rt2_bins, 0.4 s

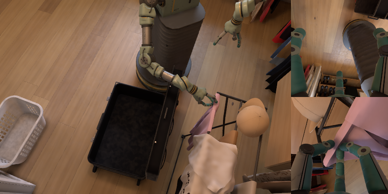R 722 -65 830, 65 64 -41, -30 -28 -91, 7, tips 0 -20 146, 7 5 145, -4 5 144. L 448 121 1044, 0 0 -100, 0 -100 0, 142, tips 0 82 147, 71 -41 147, -71 -41 147. Camera 1052 -716 2157, -37 19 -91, 41 91 2

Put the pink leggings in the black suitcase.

0 126 126 129 128 128 128 255 128 128 128 128 128 128 128 128 128 128 128 128 128 128 128 0 128 128 128 128 128 128 128 128 128
